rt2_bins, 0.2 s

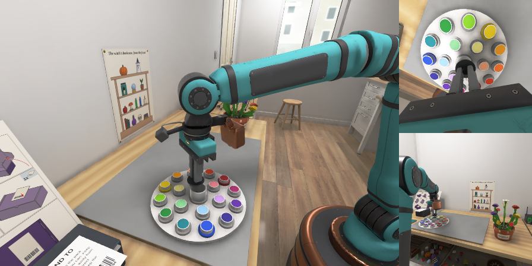R 629 469 100, 0 0 -100, 88 -48 0, 12. Camera 414 820 417, 46 -78 -42, -86 -52 2

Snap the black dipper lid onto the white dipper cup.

0 125 127 126 128 128 128 254
